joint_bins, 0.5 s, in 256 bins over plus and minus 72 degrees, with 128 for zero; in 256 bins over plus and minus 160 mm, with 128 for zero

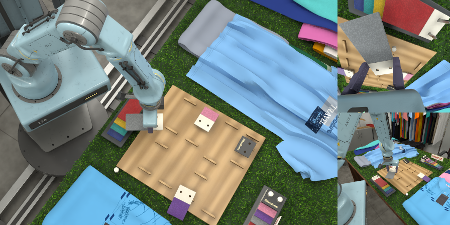R joints -36 33 8 127 -18 23 -11, 359 270 867, 1 0 -100, -86 51 0, 57. Torso joints 520. Base. Camera 849 3 2179, -32 22 -92, 52 85 2

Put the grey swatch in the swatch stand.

125 128 143 135 99 124 89 168 128 128 128 128
